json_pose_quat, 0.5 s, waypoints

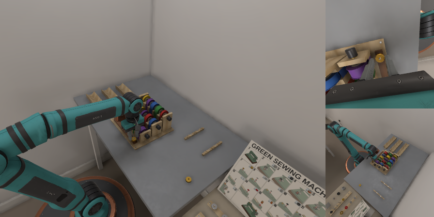R 328 152 54, 1 0 -100, -92 -39 0, 31. Camera 246 -585 811, 24 76 -61, 96 -26 6
{"arm": {"position": [0.328, 0.152, 0.054], "rotation": [0.001, -0.833, 0.553, -0.003], "gripper": 0.031}}

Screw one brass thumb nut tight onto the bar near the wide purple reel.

{"arm": {"position": [0.328, 0.151, 0.041], "rotation": [-0.001, -0.992, 0.124, -0.001]}}
